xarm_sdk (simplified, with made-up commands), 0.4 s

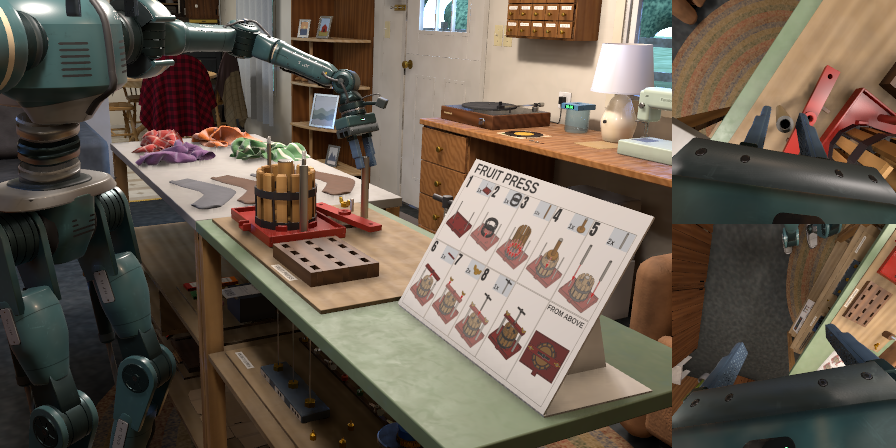R 382 -250 520, 0 0 -100, 0 100 0, 110. L 461 557 153, 33 -9 -94, -27 -96 0, 36. Base. Camera 1194 -1125 519, -42 86 -28, 90 44 1
right.set_servo_cartesian([381.7, -249.6, 519.9, 180.0, 0.0, -180.0])
right.set_gripper_position(850)
left.set_servo_cartesian([460.7, 556.7, 153.2, 180.0, -19.9, -15.7])
left.set_gripper_position(280)
base.move(0.0, 0.0, 0.0)

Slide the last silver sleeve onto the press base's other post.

right.set_servo_cartesian([381.5, -249.6, 519.9, 180.0, 0.0, -180.0])
left.set_servo_cartesian([460.7, 556.6, 150.6, 180.0, -19.9, -15.7])
left.set_gripper_position(2)
base.move(0.2, -0.2, 0.0)
